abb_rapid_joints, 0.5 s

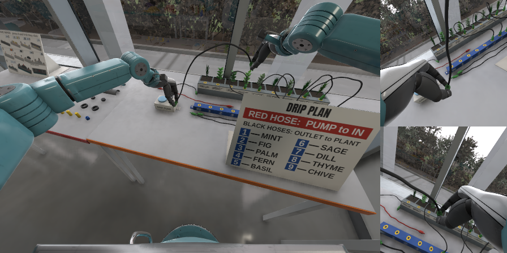R joints 107 49 -92 96 54 -60 81, 654 -235 315, 32 24 -92, 92 -32 24, 3, tips 13 33 124, 16 58 125, 7 44 66. L joints 89 26 -85 72 82 -53 33, 617 67 164, -19 -27 -94, -93 34 9, 3, tips 13 -33 124, 16 -58 125, 7 -44 66. Torso joints 302. Base. Head 0 50. Camera 147 0 553, 64 0 -76, 0 -100 0
T_ROB_R: MoveAbsJ [107.0,48.7,-91.6,96.0,53.5,-60.4,81.2], vmax, fine, tool0;
T_ROB_R: g_MoveTo 2.5;
T_ROB_R: Set_thumb [12.9,33.2,124.0];
T_ROB_R: Set_index [16.1,57.5,125.4];
T_ROB_R: Set_middle [6.7,44.0,65.7];
T_ROB_L: MoveAbsJ [89.0,26.3,-84.7,72.4,82.3,-53.0,32.6], vmax, fine, tool0;
T_ROB_L: g_MoveTo 2.7;
T_ROB_L: Set_thumb [13.3,-33.0,124.4];
T_ROB_L: Set_index [16.1,-57.5,125.3];
T_ROB_L: Set_middle [6.9,-43.9,66.2];
Set_torso [301.6];
Set_base [0.0,0.0,0.0];
Set_head [0.0,49.9];

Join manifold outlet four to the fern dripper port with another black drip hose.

T_ROB_R: MoveAbsJ [107.0,48.8,-91.5,96.1,53.5,-60.3,81.2], vmax, fine, tool0;
T_ROB_R: g_MoveTo 0.0;
T_ROB_R: Set_thumb [14.1,39.0,122.5];
T_ROB_R: Set_index [16.8,52.0,123.6];
T_ROB_R: Set_middle [6.7,44.0,65.8];
T_ROB_L: MoveAbsJ [89.0,26.3,-84.8,72.4,82.2,-53.1,32.6], vmax, fine, tool0;
T_ROB_L: g_MoveTo 0.0;
T_ROB_L: Set_thumb [14.0,-39.1,123.0];
T_ROB_L: Set_index [16.9,-52.2,123.6];
T_ROB_L: Set_middle [6.9,-43.9,66.3];
Set_base [34.0,-147.4,3.0];
